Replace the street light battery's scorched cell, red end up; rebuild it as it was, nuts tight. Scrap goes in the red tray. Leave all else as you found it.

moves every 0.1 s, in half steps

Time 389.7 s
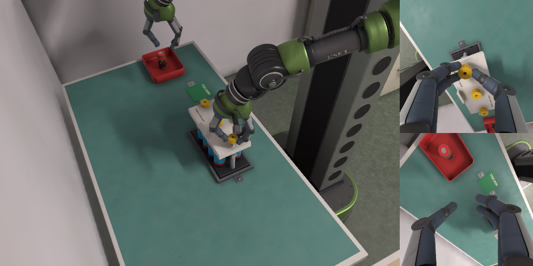C550 R462664484500600500599500488034t500474645i512525647m488525647e559586508 L509675395500600500400500500016t500517645i512483646m488484646e606587403

hold
hold
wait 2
L500502500
L500504500
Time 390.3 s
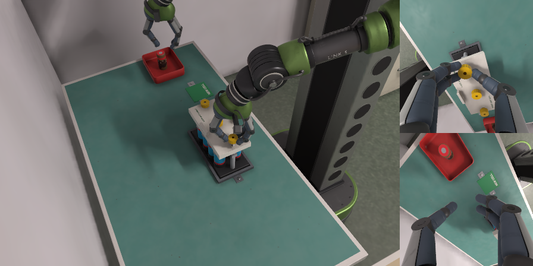C550 R462664484500600500599500488034t500474645i512525647m488525647e559586508 L509676395500600500400500500016t500517645i512483646m488484646e606587402

L500508500
L502510500
L502512500
L502512500
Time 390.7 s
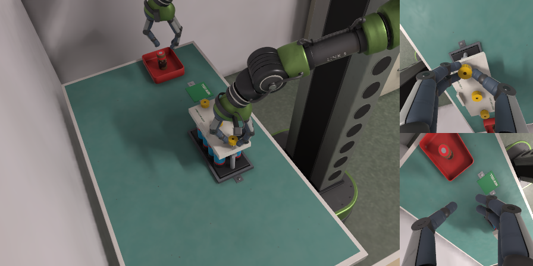C550 R462664484500600500599500488034t500474645i512525647m488525647e559586508 L509678395500600500400500500016t500517645i512483646m488484646e606587402

L500512500
L500512500
L500512500
L500510500
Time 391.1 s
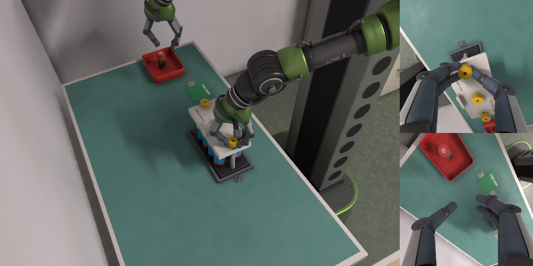C550 R462664484500600500599500488034t500474645i512525647m488525647e559586508 L509680395500600500400500500016t500517645i512483646m488484646e605587402

hold
L500498500
hold
hold
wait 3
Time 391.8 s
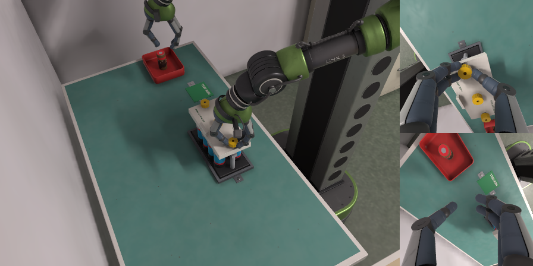C550 R462664484500600500599500488034t500474645i512525647m488525647e559586508 L509680395500600500400500500016t500517645i512483646m488484646e605587402

L500500500500524500500
L502500500500550500500
L502500500500576500500t500491496i500509497
L500500500500594500500
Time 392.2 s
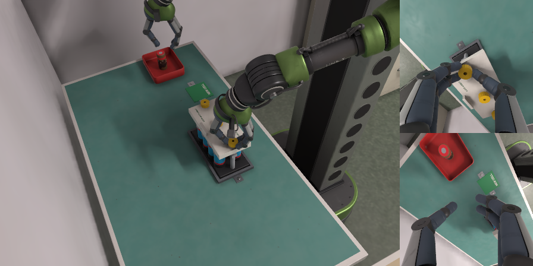C550 R462664484500600500599500488034t500474645i512525647m488525647e559586508 L510680395501600500403501525016t500517645i512483646m488484646e604587403

L500500500500610502500t500491497i500508498m500508497
L500500502502630502500i500507498
L500498502502648502500
L500498502504660502500
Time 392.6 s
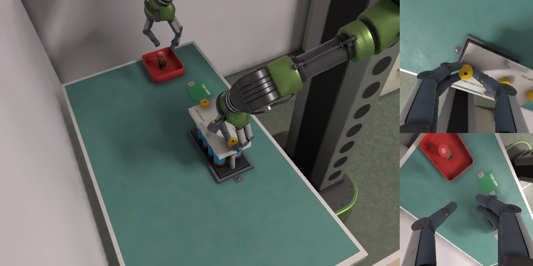C550 R462664484500600500599500488034t500474645i512525647m488525647e559586508 L510680395501600498440502580017t500518645i512483646m488485646e597589405

L500498500504664500500
L500498500504666500500
L500498500502666498500
L500498500502666498500
